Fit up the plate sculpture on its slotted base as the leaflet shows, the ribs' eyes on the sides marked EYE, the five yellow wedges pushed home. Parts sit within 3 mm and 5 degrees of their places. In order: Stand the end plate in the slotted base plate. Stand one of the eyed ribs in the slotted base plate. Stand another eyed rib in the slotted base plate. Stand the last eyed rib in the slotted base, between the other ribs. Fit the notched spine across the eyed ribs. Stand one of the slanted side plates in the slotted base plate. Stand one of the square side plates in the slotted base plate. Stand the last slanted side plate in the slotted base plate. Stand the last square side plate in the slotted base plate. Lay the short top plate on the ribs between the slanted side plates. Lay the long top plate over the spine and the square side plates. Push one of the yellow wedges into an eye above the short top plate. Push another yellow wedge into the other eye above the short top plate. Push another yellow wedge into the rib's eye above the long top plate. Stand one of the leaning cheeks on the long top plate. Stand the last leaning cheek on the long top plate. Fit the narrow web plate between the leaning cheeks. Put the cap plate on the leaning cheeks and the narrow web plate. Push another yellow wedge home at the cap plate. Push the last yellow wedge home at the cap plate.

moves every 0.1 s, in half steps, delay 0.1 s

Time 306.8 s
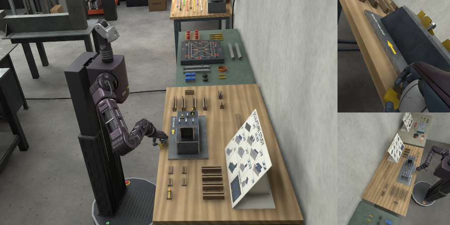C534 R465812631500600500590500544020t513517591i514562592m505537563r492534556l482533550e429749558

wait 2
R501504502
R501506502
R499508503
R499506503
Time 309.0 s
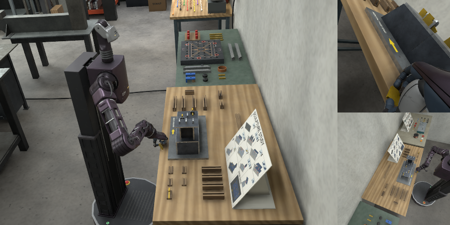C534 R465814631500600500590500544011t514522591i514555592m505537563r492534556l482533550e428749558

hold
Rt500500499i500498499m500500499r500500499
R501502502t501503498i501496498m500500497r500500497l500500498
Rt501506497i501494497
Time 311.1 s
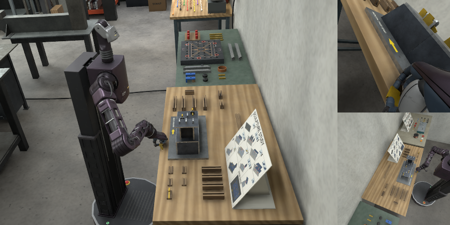C534 R465814632500600500590500544010t515523591i515554591m505538552r492535548l482535543e424752559

Rr499501499e446534511
Re447534513
Re450532516
hold
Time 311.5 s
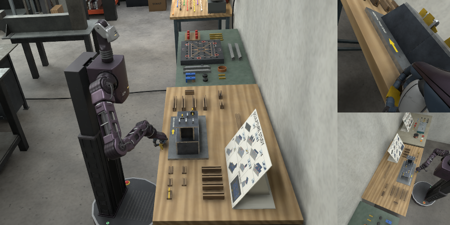C534 R465814631500600500590500545010t515523591i515554591m505538552r491536547l482535543e414759561

R501498502
R503496503
R507494502
R509492501
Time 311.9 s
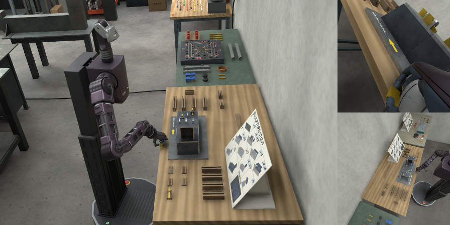C534 R465813631500600500590500544010t515523591i515554592m505538552r491536547l482535543e413760562

R511490500
R512486498
R514482493
R515480484
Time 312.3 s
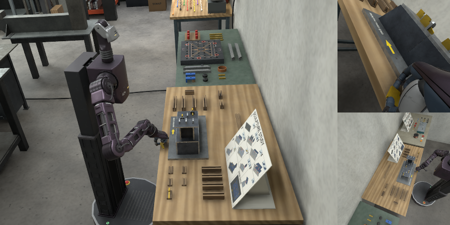C534 R468811631500600500590500544010t515523591i515554592m505538552r491536547l482535543e415759561

R515480477500498500500
R514480467500492500500
R511482460500484500500
R510486452500478500500
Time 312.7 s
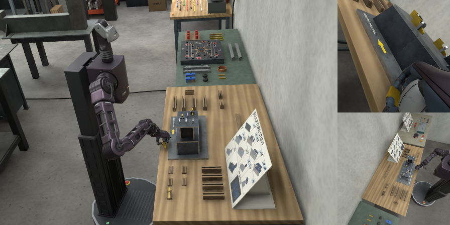C534 R470807624500600500587500549010t515523591i515554592m505538552r491536547l482535543e416752556

R507490444500474500500
R505492438500472500500
R504492435500472500500
R504494435500470500500
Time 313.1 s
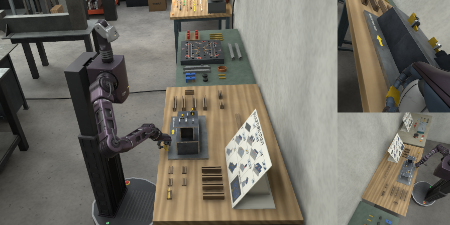C534 R471805614500600500578500563010t515523591i515554592m505538552r491536547l482535543e414740548

R507496436500470500500
R509496435500470500500
R510496435500470500500
R510496435500470500500
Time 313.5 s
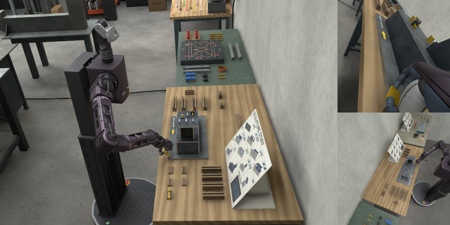C534 R473804598500600500561500579010t515523591i515554592m505538552r491536547l482535543e414729544

R509496437500470500500
R505496437498470501500
R503498437500470500500
R501498438500468500500
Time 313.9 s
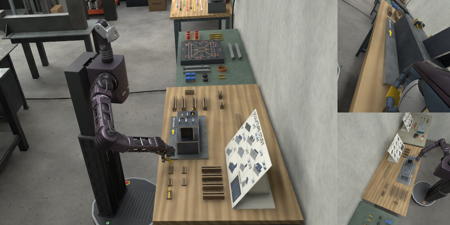C534 R474804586500600500546500589010t515523591i515554591m505538552r491536547l482535543e414727543

R497500437500468500500
R496500436500470500500
R495502438500470500500
R496504442498472501500
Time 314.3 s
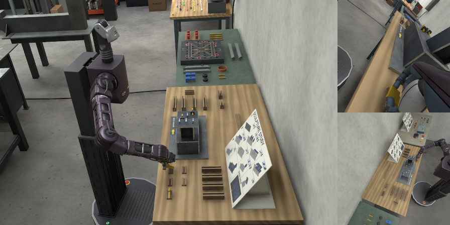C534 R474804571500600501524499597010t515523591i515554591m505538552r491536547l482535543e414728543

R497506446498474501500
R499506451500476500500
R500508460500480500500
R501514468498488501500
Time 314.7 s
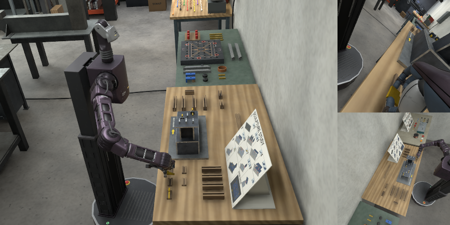C534 R474805562500600501509499600010t515523591i515554591m505538552r491536547l482535543e418730544

R504518475498494501500
R503518484
R501516491
R499512496
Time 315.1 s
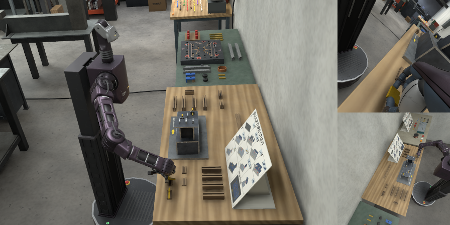C534 R474809557500600501505499600010t515523591i515554591m505538552r491536547l482535543e421732546

hold
hold
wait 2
R501500502
R501502502
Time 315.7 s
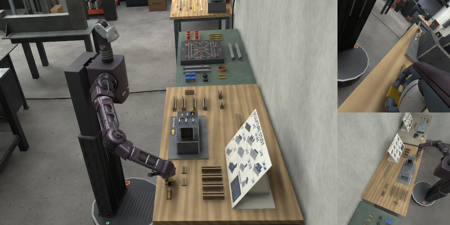C534 R474810557500600500505500600010t515523591i515554591m505538552r491536547l482535543e421733546

R499504503
R499504503
R499506503
R499498503
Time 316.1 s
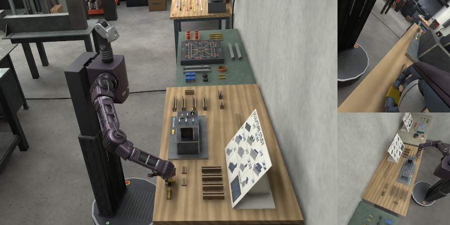C534 R474811557500600500505500600010t515523590i515554591m505538552r491536547l482535543e422733547

hold
hold
hold
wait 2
Rt499505498i501494497
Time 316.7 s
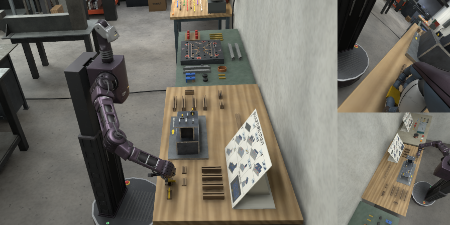C534 R474811557500600500505500600010t515523591i515554592m505538552r491536547l482535543e422733547

Rt500502499i501497499
Rt500499500i500501500
Rt500497500i500503500
Rt500494501i499505500
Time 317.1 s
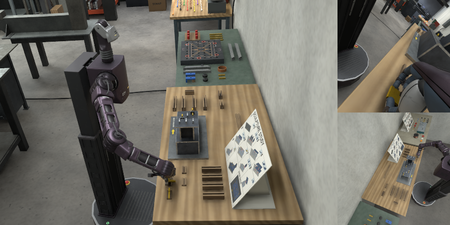C534 R474811557500600500505500600013t515521591i515556592m505538552r491536547l482535543e422733547

Rt499492500i499508499m500499504r500500501l500500502
Rt499496500i499506500m500500505r500498505l500498504
Rm500500505r500499504l500499503
Rm500500505r501498504l501499504
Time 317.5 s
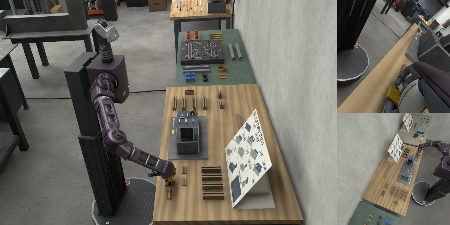C534 R474811557500600500505500600021t514516591i514563592m505537558r491535551l481534546e422733547

Rm500499504r501498503l501499503
Rm500499504r500499503
hold
Rl500500501
R501492502r500501501
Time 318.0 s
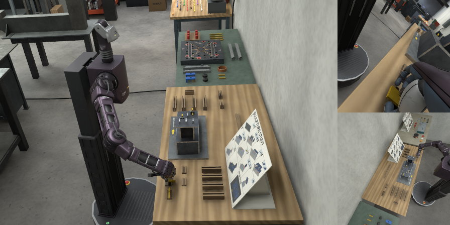C534 R474811557500600500505500600021t514516591i514563592m505536562r492533554l482533549e422733547

R501484502
R499472503
R499462503
R499454503
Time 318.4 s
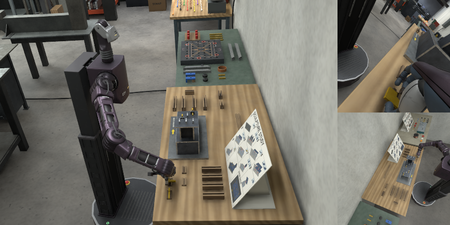C534 R474807557500600500505500600021t514516591i514563592m505536562r492534555l482533550e420731545

R499452503
R499468503
R501486502
hold
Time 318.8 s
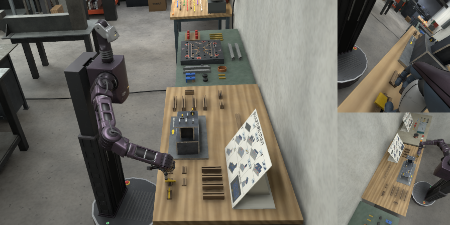C534 R474800557500600500505500600021t514516591i514563592m505536562r492534555l482533550e418728544

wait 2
Ri500500501
Rt500497505i499505507
Rt501488512i499515512
Rt500479512i500519511
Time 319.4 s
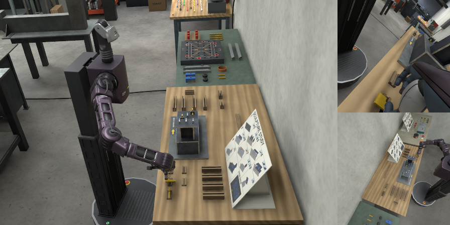C534 R474800557500600500505500600025t514514594i513566597m505536562r492534555l482533550e418728544

Rt501479507i501518504
Rt499486501i501511500
Rt499493499i500505499
hold
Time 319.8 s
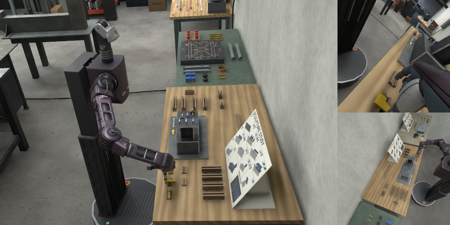C534 R474800557500600500505500600058t514491604i513589604m505536562r492534555l482533550e418728544

hold
R499484503499514492500t500509501i500492501
R499474504498530484500t500512501i500490501
R499474504496542478500t500507501i500492501
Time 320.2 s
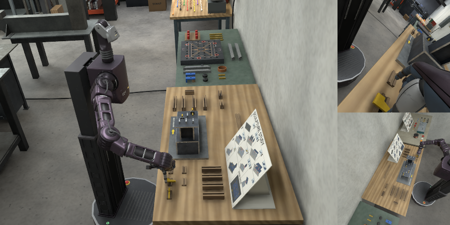C534 R475797557507600499518500598046t513499605i513580605m505536562r492534555l482533550e413725542

R500486506494548477500t500504500i500496500
R500494506492550477500t500507501i500491501m500500499
R502498506490550478500t500502500i500499500m500501500
R502500506487550477500
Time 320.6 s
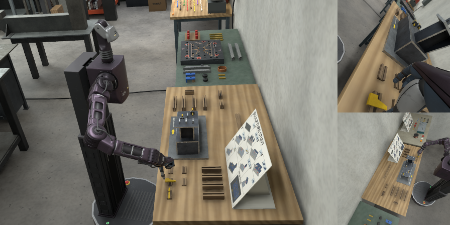C534 R475796557520597488550501586040t513503605i513575606m505537562r492534555l482533550e401720540

R503500508486548478500m500500501
R503500508488540483500
R505498509491532486500
R503500509491528488500
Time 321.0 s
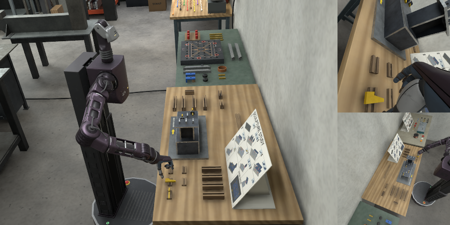C534 R476796558526593474571500570043t513502605i513577605m505537563r492534555l482533550e396718540

R503500508490528491500
R505500507486532490500
R506500506483538489500
R508500505480544486500
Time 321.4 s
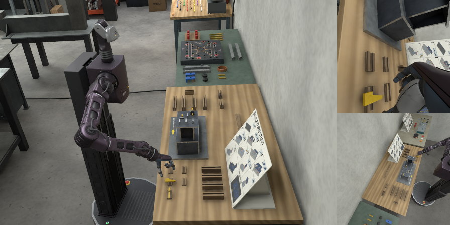C534 R476796558524589462583501556043t513502605i513577605m505537563r492534555l482533550e395721540

R508498505478548487500
R511498507476550487500
R511500507475550490500e527572522
R509506507475550494500
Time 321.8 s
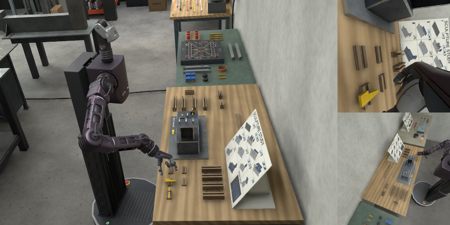C534 R478796559513579440598500521043t513502605i513577605m505537563r492534555l482533550e399732543

R509512507473550497500
R507522508478540499500
R506534506485526501500e519568540
R501530504492514501500e501550532
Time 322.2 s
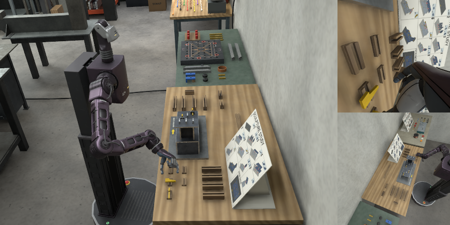C534 R479799559499571430600500498043t513502605i513577605m505537563r492534555l482533550e405747551

R499516503e493528517
hold
R501500502
hold
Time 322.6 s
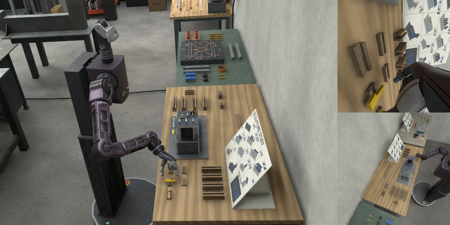C534 R479802559497570429600500495043t513502605i513577605m505537563r492534555l482533550e405751553

R500502500
R501508496
R500514489
R500516487
R500516489500498500500
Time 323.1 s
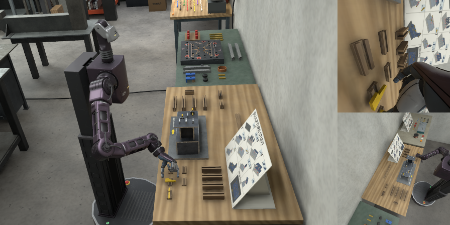C534 R479804557497570429600500495043t513502605i513577605m505537563r492534555l482533550e404751553

R500516489
R501514491
hold
R500502500
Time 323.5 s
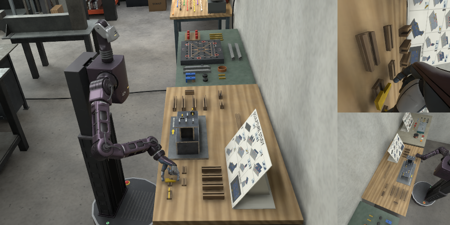C534 R479807555497570429600500496043t513502605i513577605m505537563r492534555l482533550e404751553

hold
hold
R499506503498500501500
R499514503
R499514503
